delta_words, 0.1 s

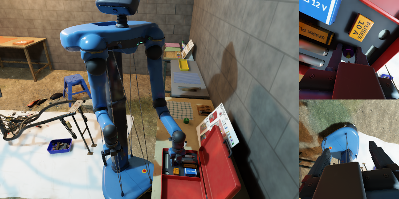R -198 885 765, 0 100 0, -93 0 -37, 94. L 187 948 799, 0 100 0, -98 0 -18, 34. Base. Camera 980, 1 51 86, 100 -2 0

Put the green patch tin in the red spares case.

R right 0 L right 1 up 11 open 5 B500500500
